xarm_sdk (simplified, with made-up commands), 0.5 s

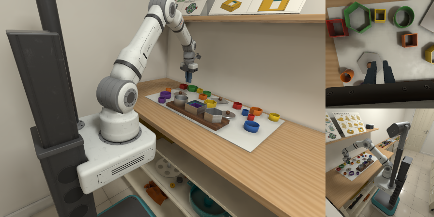R 672 206 115, 13 0 -99, 2 -100 1, 14. Base. Camera -187 -531 433, 59 68 -43, 77 -64 4
arm.set_servo_cartesian([672.3, 206.5, 114.9, 179.6, -7.4, 1.3])
arm.set_gripper_position(109)
base.move(0.0, 0.0, 0.0)

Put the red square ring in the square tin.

arm.set_servo_cartesian([750.1, 305.7, 100.1, 179.9, -9.6, 1.8])
